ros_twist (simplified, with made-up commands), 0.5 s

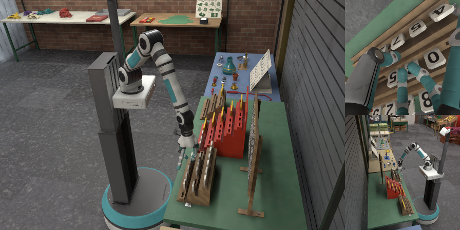R 447 -344 136, 9 -5 -99, 99 -8 9, 19, tips 0 -18 147, 111 -36 131, 10 14 146, -10 14 147, -113 -37 129. Base. Camera 569 -1501 1144, -15 83 -54, 99 15 -5

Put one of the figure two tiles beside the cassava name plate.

twist: {linear: {x: -0.023, y: -0.107, z: -0.095}, angular: {x: 0.07, y: -0.02, z: 0.00}}
gripper: {position: 0.020}
thumb: {thumb_x: 0.000, thumb_y: 0.000, thumb_z: 0.000}
index: {index_x: 0.000, index_y: 0.000, index_z: 0.000}
middle: {middle_x: 0.000, middle_y: 0.000, middle_z: 0.000}
ring: {ring_x: 0.000, ring_y: 0.000, ring_z: 0.000}
little: {little_x: 0.000, little_y: 0.000, little_z: 0.000}
cmd_vel: {linear: {x: 0.000, y: 0.000}, angular: {z: 0.000}}
